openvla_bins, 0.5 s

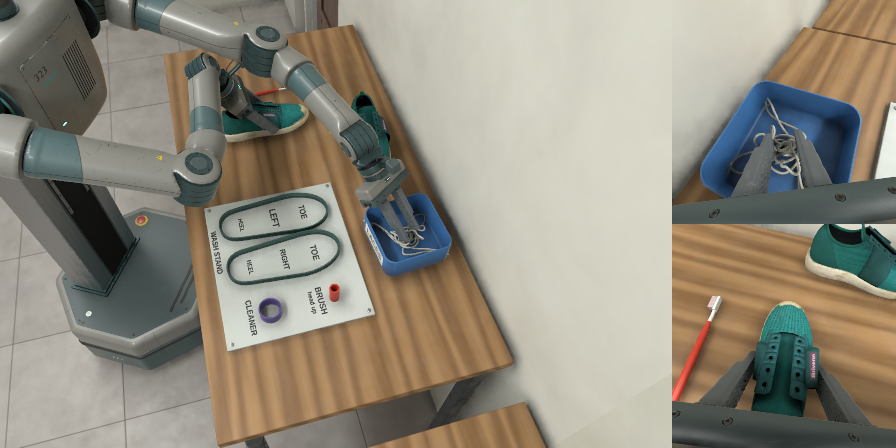R -193 -304 1513, 54 30 79, 34 78 -53, 80. L 175 16 1276, 48 78 40, -65 62 -44, 32. Base. Camera 1114, 1 -56 -83

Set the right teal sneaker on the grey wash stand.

129 121 107 129 128 126 149 123 115 119 128 128 128 64 128 128 128
